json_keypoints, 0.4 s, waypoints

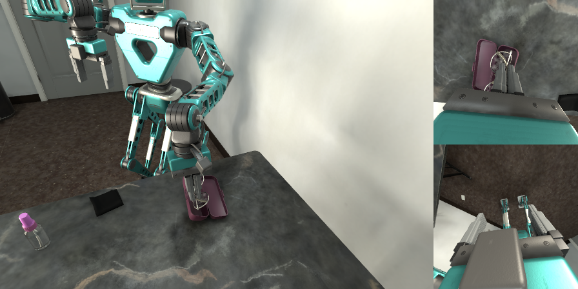R 441 53 221, 0 0 -100, 0 -100 0, 94. L 609 467 66, 10 20 -97, 62 -78 -9, 7. Camera 989 631 542, -76 -23 -61, -34 94 7
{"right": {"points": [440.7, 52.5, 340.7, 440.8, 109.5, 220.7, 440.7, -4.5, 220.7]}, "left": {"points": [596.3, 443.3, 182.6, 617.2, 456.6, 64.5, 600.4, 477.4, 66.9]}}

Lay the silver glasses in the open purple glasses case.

{"right": {"points": [440.7, 52.3, 340.8, 440.8, 109.3, 220.8, 440.7, -4.7, 220.8]}, "left": {"points": [601.5, 435.2, 166.6, 622.1, 448.4, 48.4, 606.5, 467.8, 50.6]}}
